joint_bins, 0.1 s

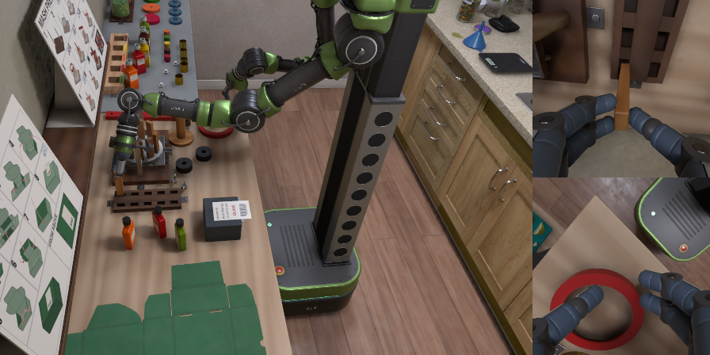R joints -20 -24 133 -34 -87 -125, 340 -192 83, 0 0 -100, -76 64 0, 32, tips 0 -25 145, 12 24 146, -12 24 147. L joints -9 41 56 -42 -89 -77, 755 191 119, 28 0 -96, -1 100 0, 8, tips 0 13 145, 12 -12 147, -12 -11 147. Torso joints 687. Base. Camera 555 1306 1170, -17 -70 -69, -98 16 9

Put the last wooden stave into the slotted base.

128 128 128 128 128 128 64 128 128 128 128 128 128 128 128 128 129 116 153 133 127 110 0 128 128 128 128 129 128 128 129 128 128 128 128 128
